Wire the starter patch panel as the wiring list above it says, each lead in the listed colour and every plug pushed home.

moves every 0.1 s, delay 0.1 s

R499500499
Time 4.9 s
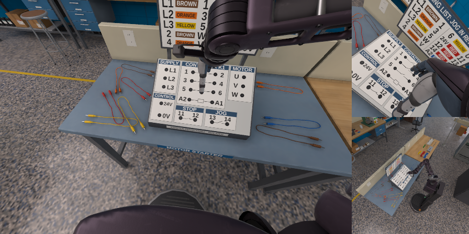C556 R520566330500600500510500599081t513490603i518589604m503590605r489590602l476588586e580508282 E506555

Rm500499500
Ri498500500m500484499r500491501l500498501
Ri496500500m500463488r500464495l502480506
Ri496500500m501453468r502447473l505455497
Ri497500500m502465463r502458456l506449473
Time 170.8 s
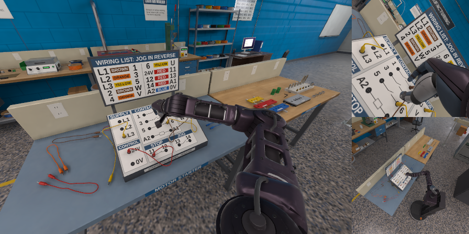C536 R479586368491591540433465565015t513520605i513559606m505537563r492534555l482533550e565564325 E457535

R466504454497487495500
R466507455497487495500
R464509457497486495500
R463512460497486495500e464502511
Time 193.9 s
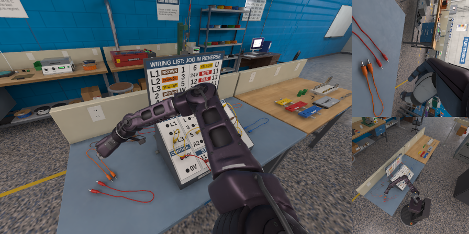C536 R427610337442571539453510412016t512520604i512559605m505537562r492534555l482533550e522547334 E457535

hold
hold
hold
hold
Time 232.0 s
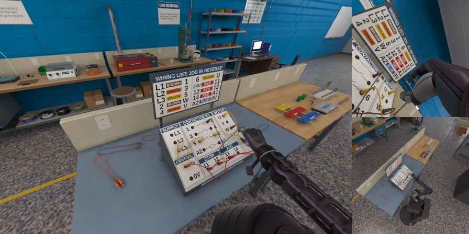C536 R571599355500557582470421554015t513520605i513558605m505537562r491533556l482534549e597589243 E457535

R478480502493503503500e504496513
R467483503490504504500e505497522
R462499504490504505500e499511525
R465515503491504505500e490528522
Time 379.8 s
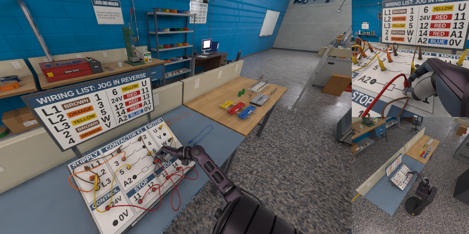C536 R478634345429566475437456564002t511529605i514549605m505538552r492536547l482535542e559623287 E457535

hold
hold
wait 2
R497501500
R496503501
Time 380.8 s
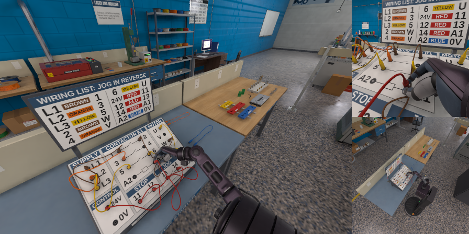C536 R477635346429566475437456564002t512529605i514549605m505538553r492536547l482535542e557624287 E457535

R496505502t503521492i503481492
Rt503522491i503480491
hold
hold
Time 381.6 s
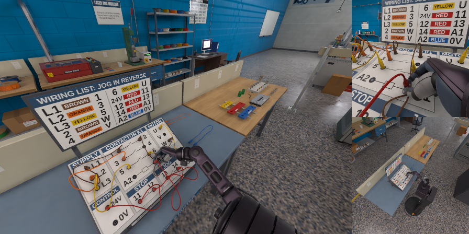C536 R477635346429566475437456564001t511529604i513549605m505537553r492536547l482535543e557624287 E457535

R500499499t501491500i499509500m500499508r500499504l501498506
R501495497503502498500t501490500i499510500r500499503
R504488494508505495500t501493500r500500502l500500503
R505485491513508492500t501498500i500505500m500501501
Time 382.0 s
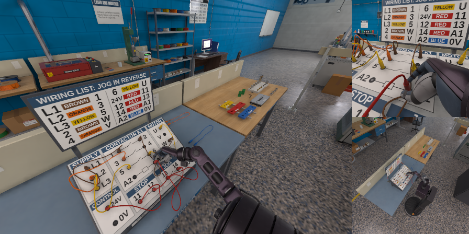C536 R477634345430568479438456564014t512521604i513558605m505536561r492534552l482533549e558624286 E457535

R505486490515509491500r500500502l500500501
R504492490515509491500m500500501
R503499491515509492500i500499500r500500502
R503503491514509492500i500498500
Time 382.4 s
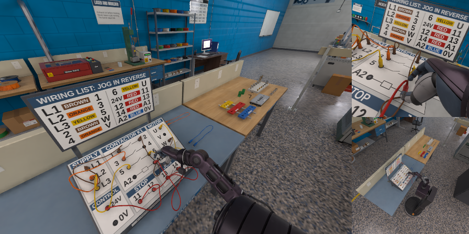C536 R480630343437578502440450563016t513520604i513561605m506537562r492534554l482533550e564623281 E457535

R503504492513509493500i500498500
R502504495509506494500
R500504498504503497500i500499500
R498507501501501499500i500498500
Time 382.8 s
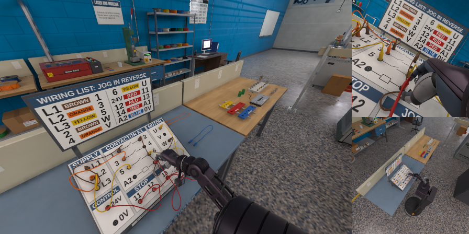C536 R482632341445581521442445560016t513520604i513560605m506536563r492534555l482533550e562626272 E457535

R496510503
R495513504i500497500
R494515504i500497500
R493516505
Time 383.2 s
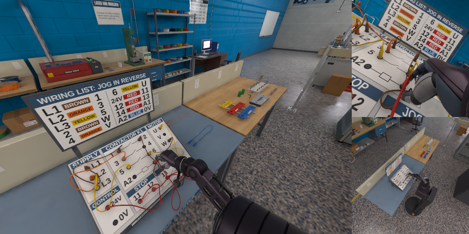C536 R480634343445580522443444560016t513520604i513560605m506536563r492534555l482533550e561627272 E457535

hold
R495512504i500496500
R498507501i500495500
R499503499i499494500
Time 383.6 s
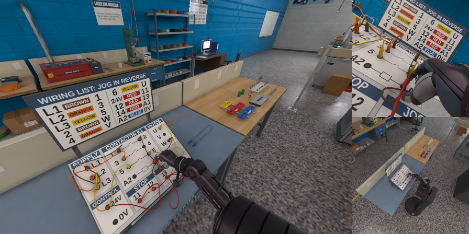C536 R480635343444580523443443560016t513520604i513561605m506536563r492534555l482533550e560627273 E457535

R499500500
R496497502i500493500
R493494506
R493494506
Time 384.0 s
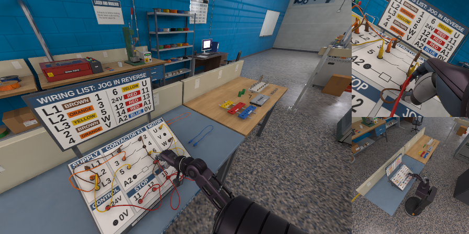C536 R480633343445581522442445560014t513520604i512557606m506536563r492534555l482533550e561627272 E457535

R495496504
Ri500503500
Ri500504500
hold
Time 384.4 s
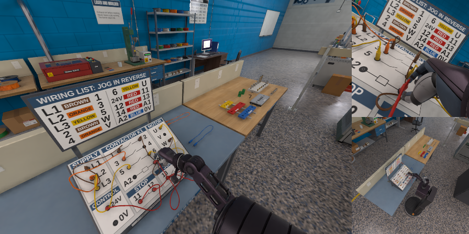C536 R479632344446581521442446561014t513520604i513556605m506536563r492534555l482533550e559628274 E457535

R500499499500499499500
R501495497499496497500
R502490495498492494500
R502488496496489492500
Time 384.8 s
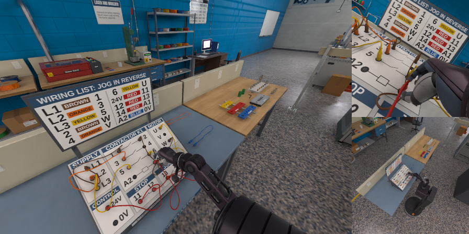C536 R479631343447583518438448559015t513520604i513558605m506536563r492534555l482533550e560627275 E457535

R500490496496487491500
R496494496495486491500
R493498496495485491500
R492502499496486491500
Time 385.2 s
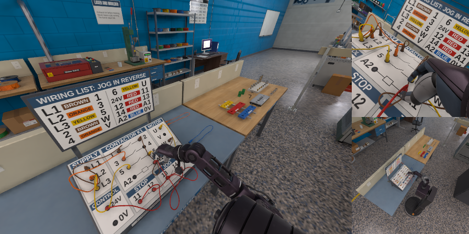C536 R479628341456590504423460549015t513520604i513558605m506536563r492534555l482533550e565619287 E457535

R493505502497488491500
R496505502498492494500
hold
hold
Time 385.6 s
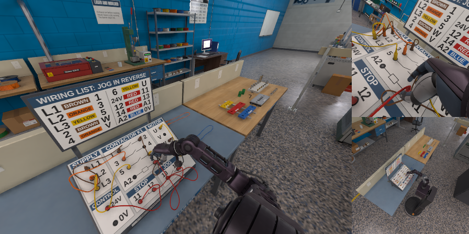C536 R478630341465594495413470538015t513520604i513558605m506536563r492534555l482533550e565613298 E457535

hold
hold
R499500500
R497504502
R494511505
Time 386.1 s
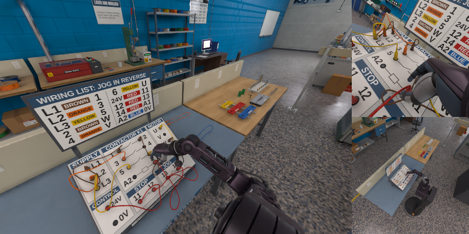C536 R478630341465594495413469538015t513520604i513558605m506536563r492534555l482533550e565613298 E457535

R492515507499501500500
R492516507m499501500
R492514506
R494512505
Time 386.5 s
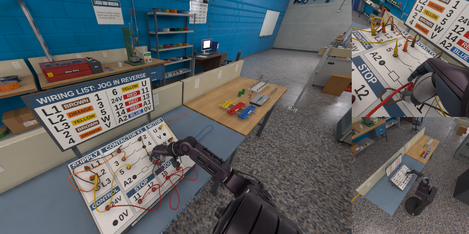C536 R475634344465593495413469539015t513520604i513558605m505536562r492534555l482533550e561615298 E457535

R497508505
R501503506
R504501507
R505501509t499500500
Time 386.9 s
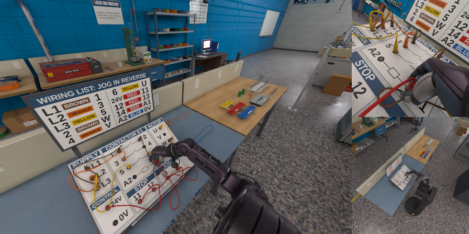C536 R474638346465593495413469539015t513520604i513558605m505537562r492534555l482533550e560616299 E457535

R506501508m501500500
R507502507i499501500
R508503506
R509503505i499501500
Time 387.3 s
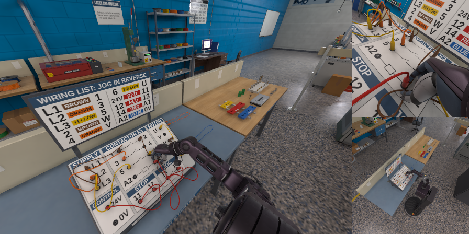C536 R477638349464593495413469539014t513521604i513558605m505537562r492534555l482533550e561615300 E457535

R510504505i498500500
R509505503
R509505502
R509505504i498497499
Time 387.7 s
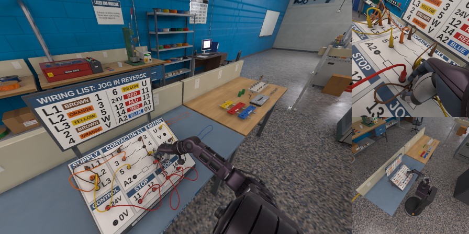C536 R480638350464593494413469539016t513520604i513561606m506537562r492534555l482533550e563614299 E457535

R510504504
R509501503i499497499
R508495499
R507488495i500498500
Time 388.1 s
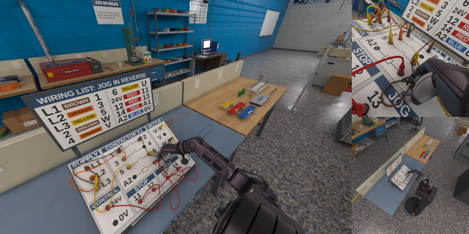C536 R484639351465593495413469539015t512520604i512559605m506537562r492534555l482533550e565613298 E457535

R507484492503500502500
R506485491508501506500
R506487491513502509500i501500500
R506488492516502510500i500501500
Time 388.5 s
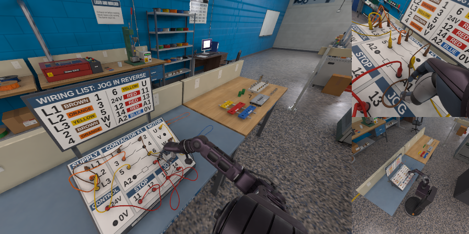C536 R487634349461592499415464538015t512520604i512558605m506537562r492534555l482533550e570612295 E457535

R505491494513501508500i500501500
R502496497507501505500
hold
hold
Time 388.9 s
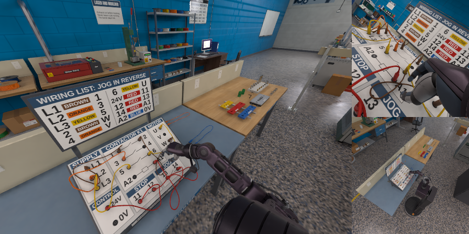C536 R489630347451586515420449532015t512520604i513559605m506537562r492534555l482533550e572615286 E457535

hold
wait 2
R499499498
R498499498
hold
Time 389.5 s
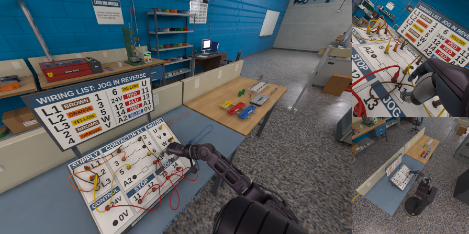C536 R489630347451586515421449533015t512520604i513559605m506537562r492534555l482533550e572615285 E457535

hold
hold
R491499496
R483498493e491506501
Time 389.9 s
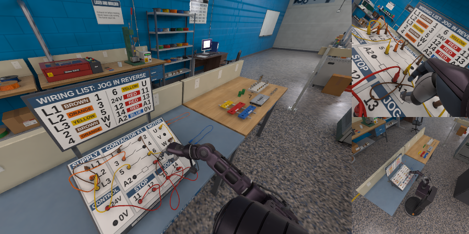C536 R489630347451586515420449533015t512520604i513559605m506537562r492534555l482533550e572615285 E457535

R479498491e488508502
R480498491e489508501
R489502491
R499505492
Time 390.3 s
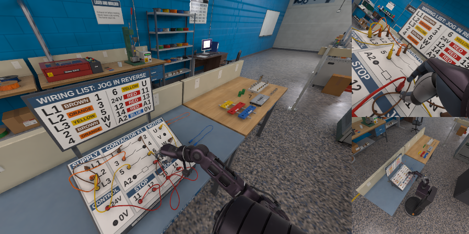C536 R481629344451586515420449533015t512520604i513559605m506537562r492534555l482533550e568618286 E457535

R502507495
R500505499
R497508502
R495512504
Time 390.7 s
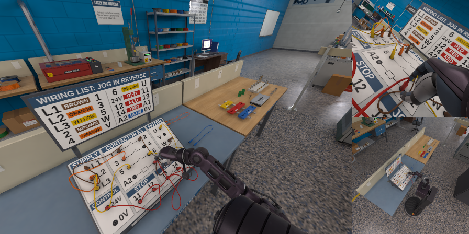C536 R482631342451586516421449533016t512520604i512560605m506537562r492534555l482533550e568619284 E457535

R493516505i500498500
R493515506
R496513504
R497512503i500498501
